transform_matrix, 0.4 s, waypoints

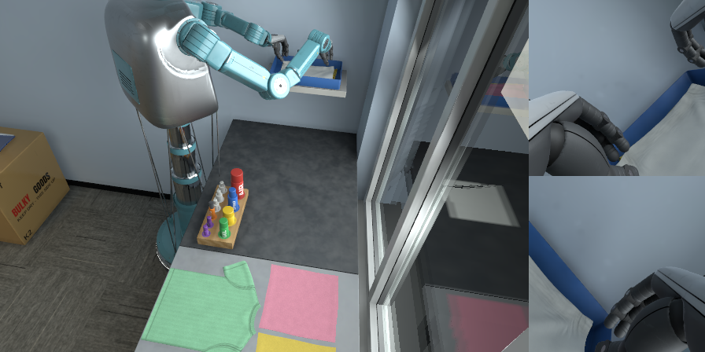R 653 -214 462, 40 0 -92, 75 57 32, 16, tips 15 31 125, 21 62 125, 4 62 125. L 517 -69 461, 38 -7 -92, -87 -36 -33, 17, tips 15 -31 124, 21 -63 125, 4 -63 125. Base. Camera -523 -1275 1193, 46 58 -68, 80 -60 2
right matrix: -0.525 0.752 0.399 0.653 0.819 0.574 -0.004 -0.214 -0.232 0.325 -0.917 0.462; gripper: 0.016; thumb: 0.015 0.031 0.125; index: 0.021 0.062 0.125; middle: 0.004 0.062 0.125
left matrix: 0.310 -0.873 0.376 0.517 -0.931 -0.359 -0.066 -0.069 0.193 -0.329 -0.924 0.461; gripper: 0.017; thumb: 0.015 -0.031 0.124; index: 0.021 -0.063 0.125; middle: 0.004 -0.063 0.125
base: 0.000 0.000 0.000

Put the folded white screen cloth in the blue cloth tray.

right matrix: -0.521 0.762 0.384 0.642 0.822 0.569 -0.013 -0.227 -0.229 0.309 -0.923 0.466; index: 0.021 0.063 0.125; middle: 0.004 0.063 0.125
left matrix: 0.305 -0.883 0.357 0.500 -0.930 -0.357 -0.087 -0.078 0.204 -0.305 -0.930 0.465; middle: 0.004 -0.062 0.125
